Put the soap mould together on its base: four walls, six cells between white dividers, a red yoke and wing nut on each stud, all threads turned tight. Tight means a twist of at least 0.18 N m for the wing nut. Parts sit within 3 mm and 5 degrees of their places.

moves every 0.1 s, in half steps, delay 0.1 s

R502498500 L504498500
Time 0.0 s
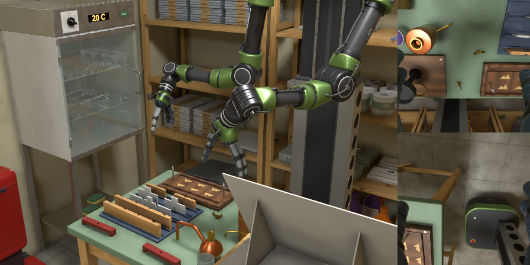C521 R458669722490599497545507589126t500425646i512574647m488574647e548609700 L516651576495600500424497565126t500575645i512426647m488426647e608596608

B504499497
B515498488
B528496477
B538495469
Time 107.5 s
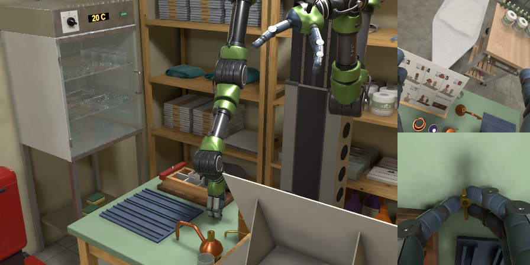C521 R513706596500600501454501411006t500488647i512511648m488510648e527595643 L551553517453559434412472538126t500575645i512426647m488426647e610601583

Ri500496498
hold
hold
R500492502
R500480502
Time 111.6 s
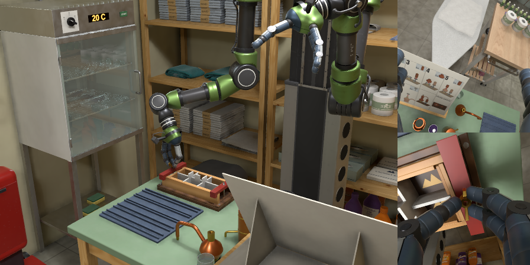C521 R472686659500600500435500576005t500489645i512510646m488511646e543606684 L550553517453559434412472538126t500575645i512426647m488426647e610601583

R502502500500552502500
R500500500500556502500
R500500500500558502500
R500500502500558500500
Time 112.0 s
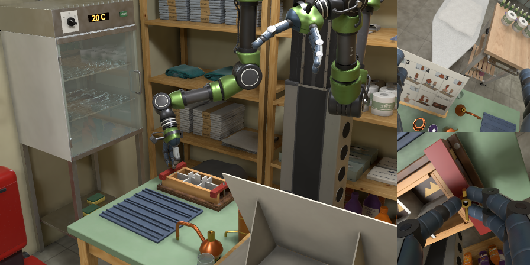C521 R472687659500600501457500590005t500489645i512510646m488511646e546606684 L550553517453559434412472538126t500575645i512426647m488426647e610601583

R500500502500558500500t500506498m500493497
R500500502500556500500t500504499i500497499m500494498
R502498502500540502500i500498499
hold
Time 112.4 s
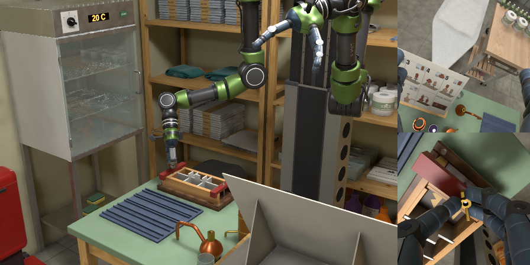C521 R472687659501600501489499599005t500489645i512510646m488511647e552605685 L550553517453559434412472538126t500575645i512426647m488426647e610601583

hold
R502500500
hold
hold
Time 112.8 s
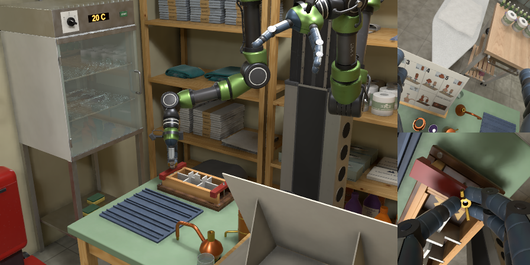C521 R472687659500600501499499600005t500489646i512510646m488511647e554605685 L550553517453559434412472538126t500575645i512426647m488426647e610601583

Rt500502499i500499500m500497499
Rt500499500i500499500m500499500
R502500502t500498500i500501500m500502500
Rt500497500i500503500m500503500
Rt500496500i500504500m500504500
Rt500492500i500508500m500508500
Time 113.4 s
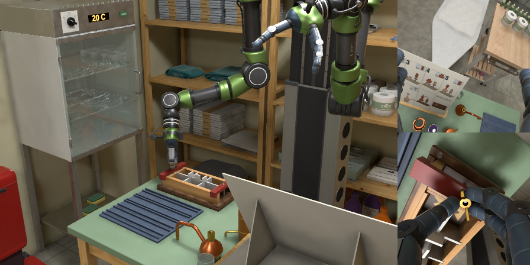C521 R472687659500600501499499600010t500486646i512511646m488514647e554605685 L550553517453559434412472538126t500575645i512426647m488426647e610601583

Rt500488500i500512500m500511500
Ri500511500
hold
Rt500498500
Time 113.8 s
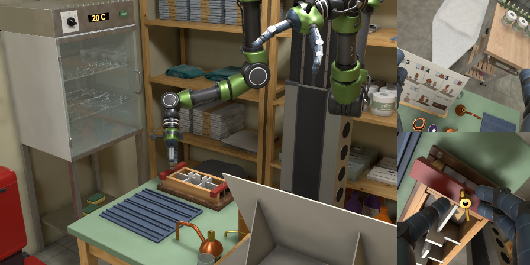C521 R472687659500600501499499600032t500475646i512523646m488524647e554605685 L550553517453559434412472538126t500575645i512426647m488426647e610601583

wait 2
R500498502
R501496506
R501494510
R503492514
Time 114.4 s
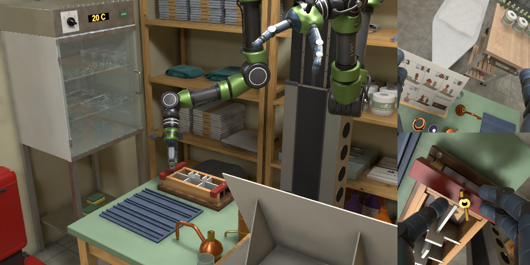C521 R472687659500600501499499600034t500474646i512525646m488525647e554605685 L550553517453559434412472538126t500575645i512426647m488426647e610601583

R495492516
R480494518
R473498526
R477500536
